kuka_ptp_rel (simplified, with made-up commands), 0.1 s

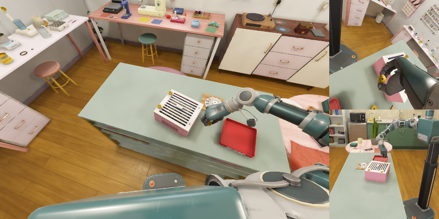R joints 35 79 -60 107 113 -56 -80, 374 -270 150, 1 0 -100, 0 100 0, 19, tips 15 26 124, 24 61 125, 6 59 125, -10 42 58, -21 41 53. Torso joints 821. Base. Head -5 58. Camera 121 -12 728, 53 -4 -85, -9 -100 0

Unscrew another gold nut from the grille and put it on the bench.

PTP_REL {A1 -1.32, A2 0.10, A3 -0.41, A4 -1.30, A5 0.76, A6 1.63, A7 -1.42}
GRIP(3.8)
